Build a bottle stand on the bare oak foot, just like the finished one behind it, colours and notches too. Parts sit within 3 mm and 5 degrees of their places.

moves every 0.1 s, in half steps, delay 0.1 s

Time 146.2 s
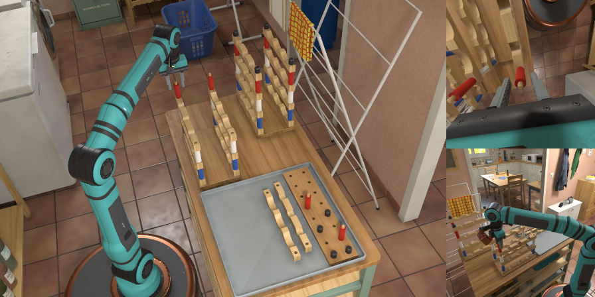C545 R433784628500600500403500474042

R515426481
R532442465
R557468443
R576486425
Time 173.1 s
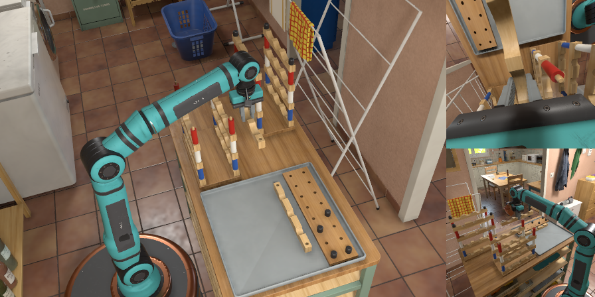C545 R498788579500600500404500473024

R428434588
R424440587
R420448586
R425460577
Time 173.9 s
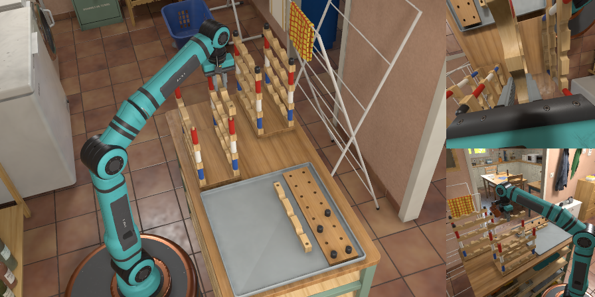C545 R477776603500600500404500473024

hold
R496500499
hold
hold
hold
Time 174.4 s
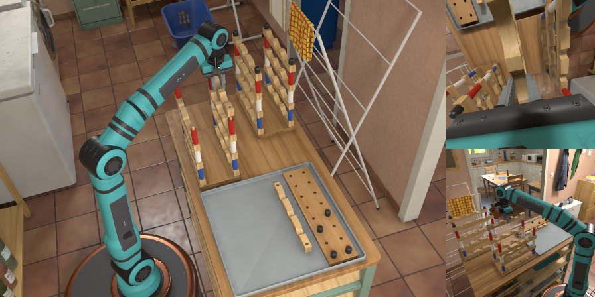C545 R476777604500600500404500473024

hold
R499496496
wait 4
R497506497500498500500
R497514497
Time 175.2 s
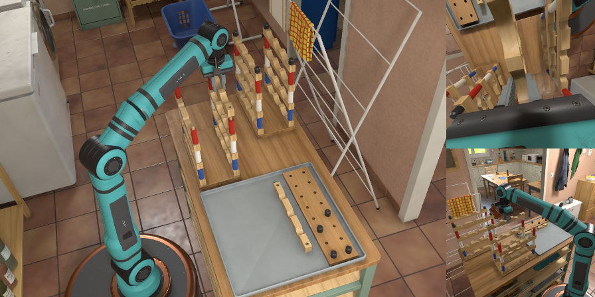C545 R476777603500600500404500473024

R497518497
R497518497
R499516498
R499512498
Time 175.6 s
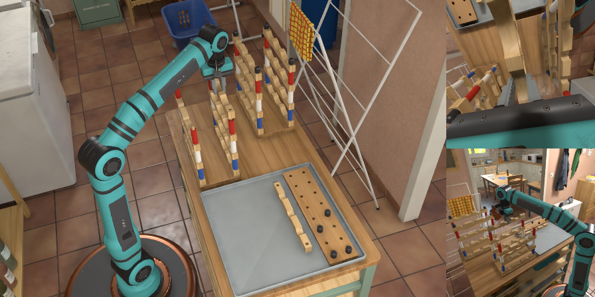C545 R476781603500600500404500472024

R499512498
R497512497
R497510497
R496506499
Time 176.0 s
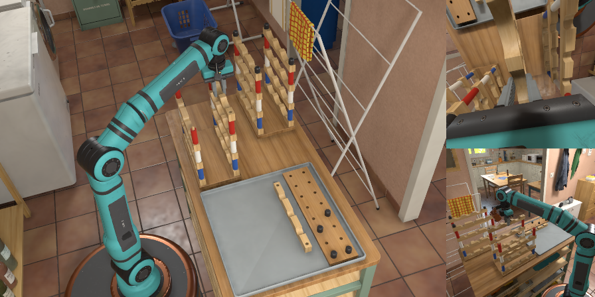C545 R476784603500600500404500472024

R498502499
R498502499
R499502498
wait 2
R499500498500500500516
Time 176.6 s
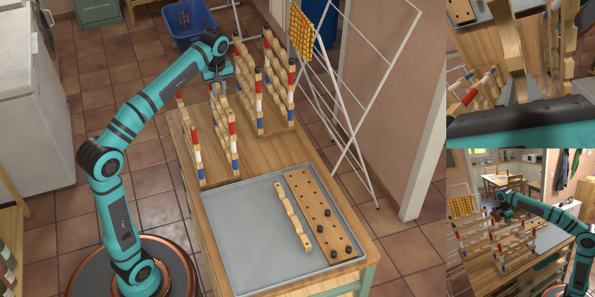C545 R476784603500600500404500472024

R499496498
R497478497
R497456497
R499436496
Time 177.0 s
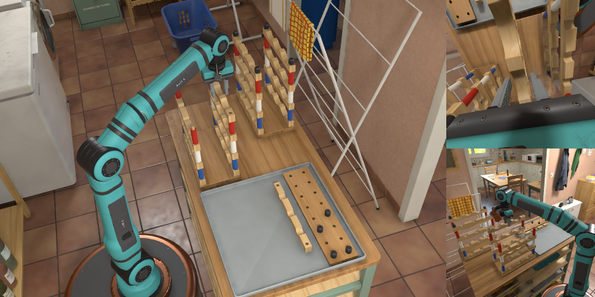C545 R476781603500600500404500472040

R507430491
R526442476
R547462459
R570488439
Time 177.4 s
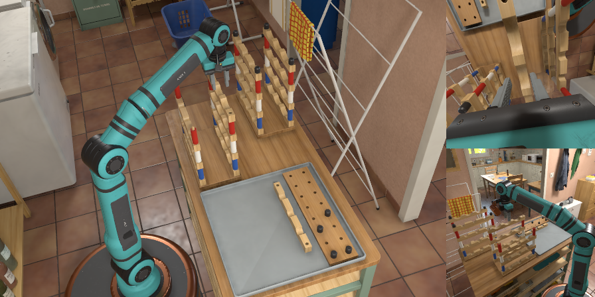C545 R480772600500600500404500472040

R586508425
R591530416
R587546413
R579560412
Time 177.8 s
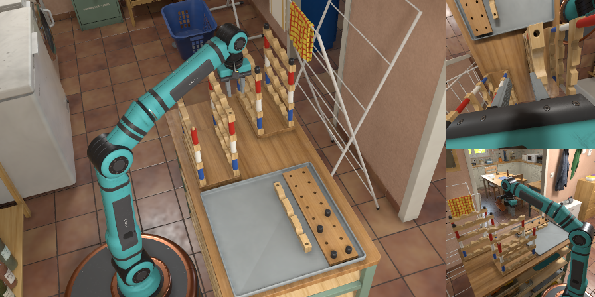C545 R498777585499600501404500472040

R573568413
R569574414
R565578412
R561580411
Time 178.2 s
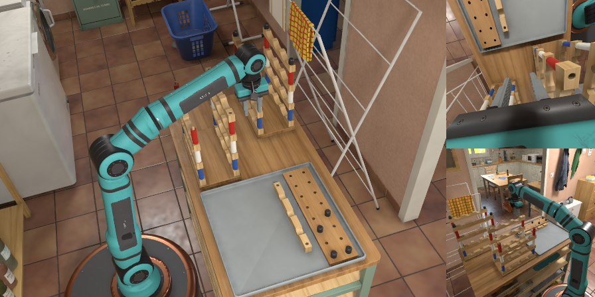C545 R509789572499600501404500472040

R557582410
R553584409
R549584408
R547584407
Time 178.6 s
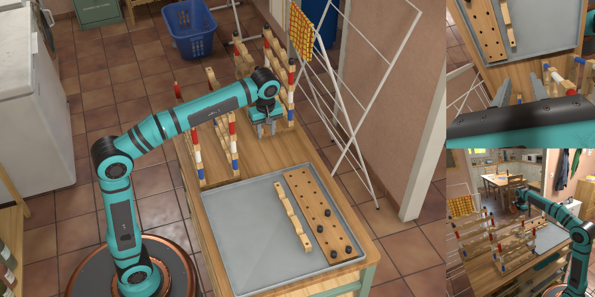C545 R519804557499600501404500472040

R544584406498502499500
R540584405
R538584403
R536584402
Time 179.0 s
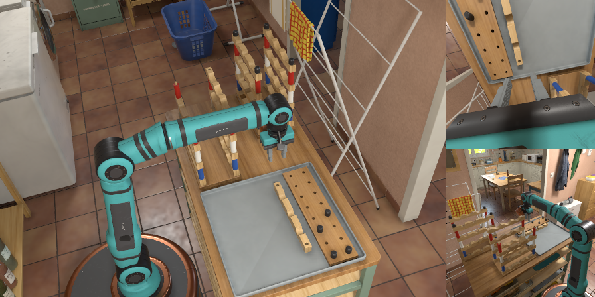C545 R527820539499600500404499473040

R532584401
R528584400
R526582399
R522582406
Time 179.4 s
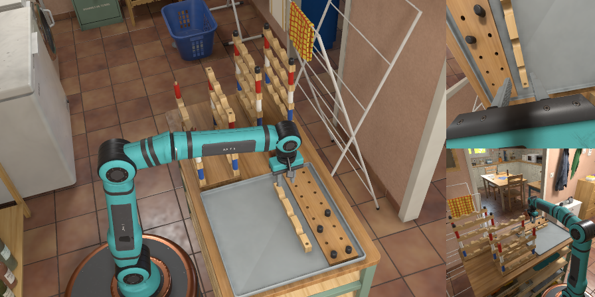C545 R532834524499600500404499473040

R518580422
R509570446
R504556472
R499534489
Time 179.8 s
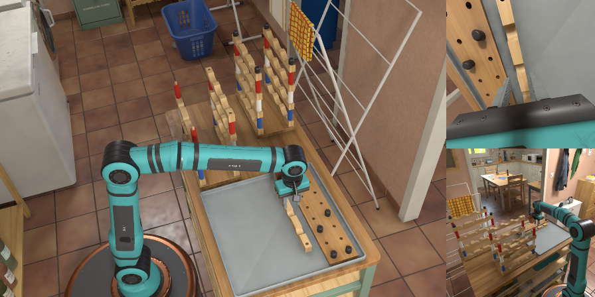C545 R534847513500600500404500473040

hold
hold
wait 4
R499498502
hold
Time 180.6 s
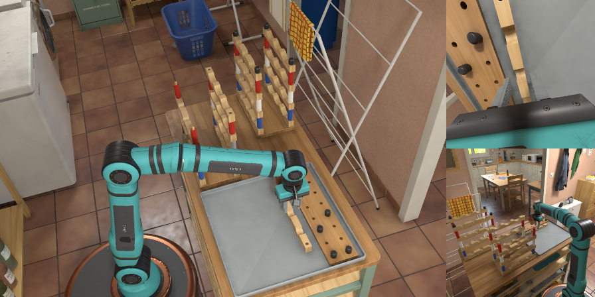C545 R534849513500600500404500473040

hold
hold
R498510499
R498526499501502498500
R498546499
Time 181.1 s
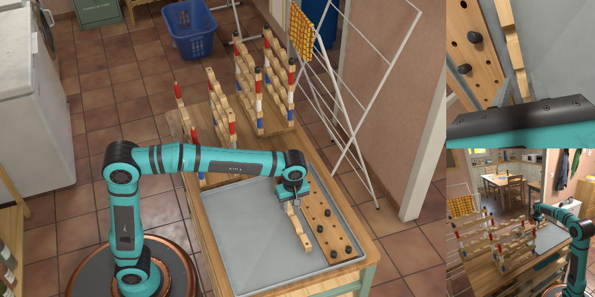C545 R534850513500600500404500473040

R498556499
R498552499
R498540499
R498522499
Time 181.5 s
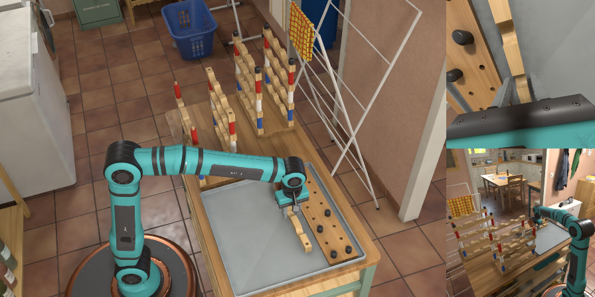C545 R535860513500600500403500474040

hold
hold
R498498499500500500461
hold
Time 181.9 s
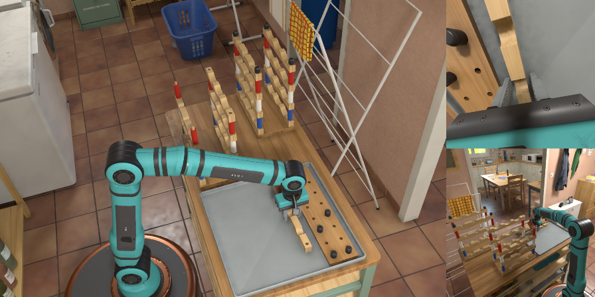C545 R535861513500600500403500474039

hold
hold
R498494499
R498480499
R498458499
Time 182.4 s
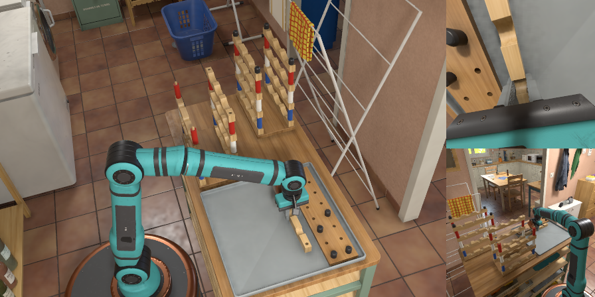C545 R534861513500600500403500474024

R497426503
R493402511
R486384523
R478380537
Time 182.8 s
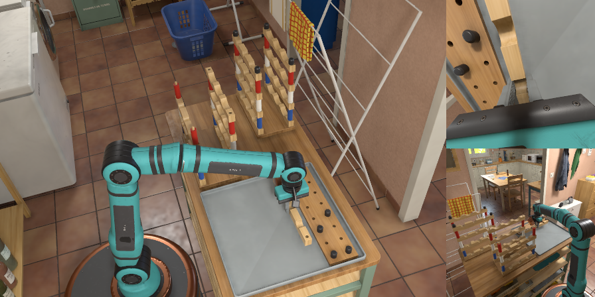C545 R534846514500600500403500474024

R469382554
R462386564
R457392569
R454394572
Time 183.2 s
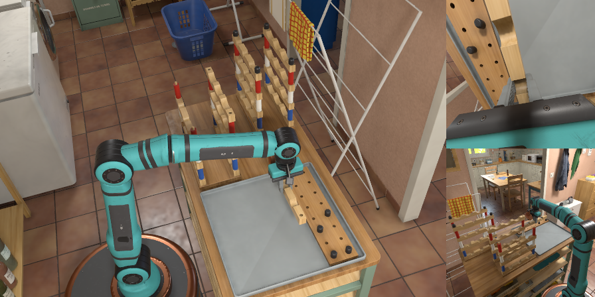C545 R528827524500600500403500474024

R452394572
R450394571
R448396569
R446396568
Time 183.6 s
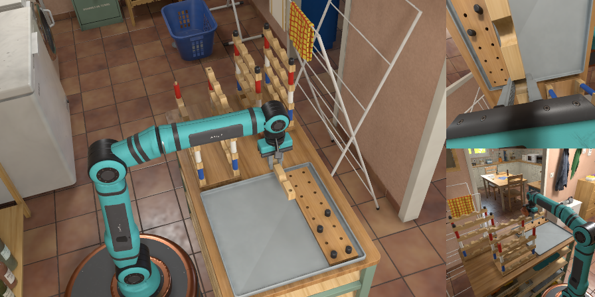C545 R520809537500600499403500474024

R445396568
R443396567
R441398567
R437400566
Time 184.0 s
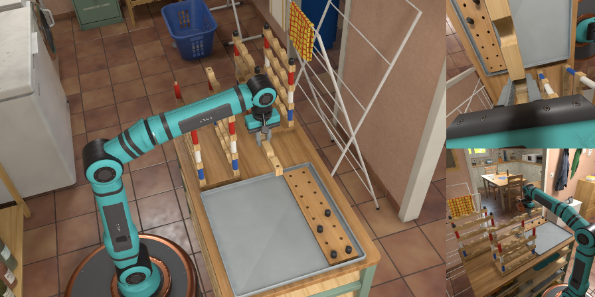C545 R510791549501600499403500474024

R432402567
R428408568502498501500
R421416570
R412428572
